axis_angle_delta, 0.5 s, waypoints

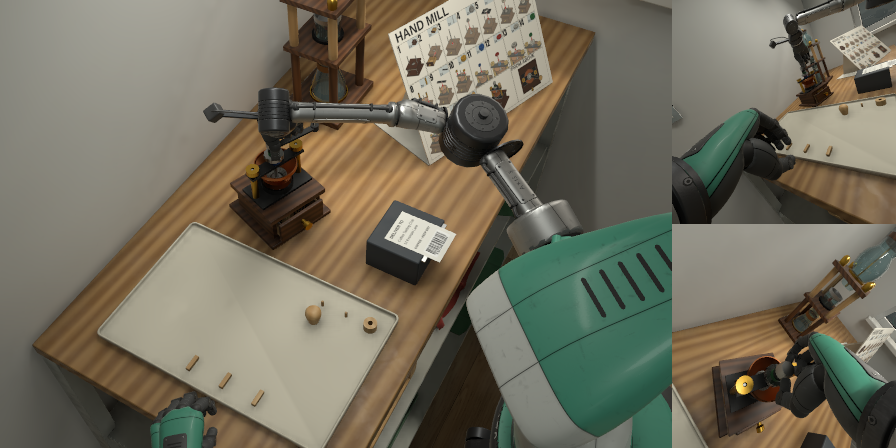R 615 -430 1034, 4 -2 -100, 22 -98 2, 8, tips 13 32 104, 18 66 106, 6 45 63, -10 42 56, -22 42 51. L 560 87 970, 1 -55 -83, -40 76 -51, 16, tips 15 -32 124, 21 -62 125, 4 -62 125, -13 -63 122, -28 -65 109. Base. Camera 256 473 2004, 16 -61 -78, -97 -25 -1

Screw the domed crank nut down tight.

right position: 0.3 -0.2 -0.1; rotation: -0.77 -0.63 0.02 0.2; gripper: 0.0; thumb: 0.7 2.5 -1.4; index: 0.6 -3.0 -1.7; middle: 0.0 0.0 0.0; ring: 0.0 0.0 0.1; little: 0.0 0.0 0.0
left position: 0.4 -0.2 -0.2; rotation: 0.46 0.89 -0.01 0.3; gripper: 1.6; thumb: 0.0 0.0 0.0; index: 0.0 0.0 0.0; middle: 0.0 -0.1 0.0; ring: 0.0 -0.1 0.0; little: 0.0 0.1 0.0
base: 0.0 0.0 0.0
